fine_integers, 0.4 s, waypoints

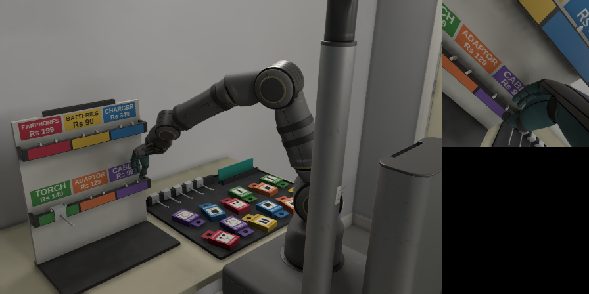R 537 164 215, 13 1 -99, 99 -3 13, 27, tips 19 36 103, 17 76 105, 4 76 105. Base. Camera -415 714 682, 70 -63 -34, -67 -75 0
53684,16377,21473,21958,21254,1467,2725,1857,3612,10334,1747,7588,10536,382,7607,10537,0,0,0

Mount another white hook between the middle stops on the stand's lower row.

60282,1540,17567,21738,20782,1369,2771,1872,3606,10332,1766,7640,10546,382,7623,10538,0,12,1
